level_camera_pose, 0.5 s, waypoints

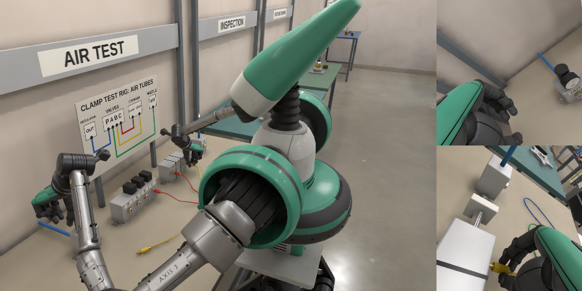R -116 745 1338, -1 100 0, 60 0 80, 6, tips 15 36 124, 24 58 126, 7 55 125, -10 43 56, -22 42 51. L -393 544 673, 0 100 0, 91 0 -42, 24, tips 15 -27 124, 24 -66 125, 6 -66 125, -10 -41 66, -21 -39 60. Base. Camera 798, 1 44 90, 100 -1 0
R471686585499600500560500580006t500500500i500500500m500500500r500500500l500500500 L402636418500600500591500458024t500500500i500500500m500500500r500500500l500500500 B500500500

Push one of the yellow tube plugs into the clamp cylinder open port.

R466686586499600501560500580000t501512496i499493497m500495498l501500500 L402636418500600500591500459024t500501500r500500499
